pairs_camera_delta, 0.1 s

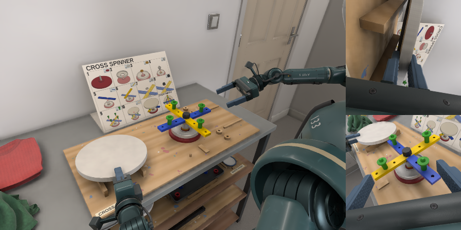R 209 -72 872, -92 40 7, -16 -52 84, 110. L -167 183 661, -39 -42 82, -1 -89 -46, 16. Base. Camera 588, 3 -84 -54

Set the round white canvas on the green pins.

R: position x=+21 y=-17 z=+15 rotation rx=+0.1 ry=-5.4 rz=+0.6 | L: position x=+0 y=+0 z=+0 rotation rx=+0.1 ry=+0.0 rz=+0.1 grip=-5 | base forward=+0 left=+0 turn_left=+0.0
